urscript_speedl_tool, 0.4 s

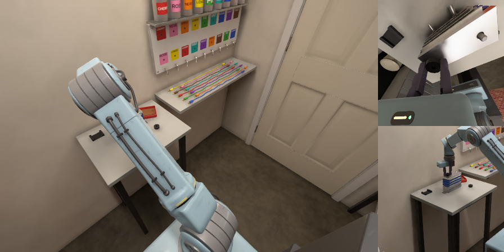R -309 513 603, 0 100 0, 93 0 37, 26. Base. Camera 635, 0 69 72, 100 0 0

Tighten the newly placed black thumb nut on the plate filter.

speedl(in_tool([-0.011, -0.001, 0.000, 0.00, 0.00, 0.81]), a=5)
rq_move(255)
set_base([0.000, 0.000, 0.000])
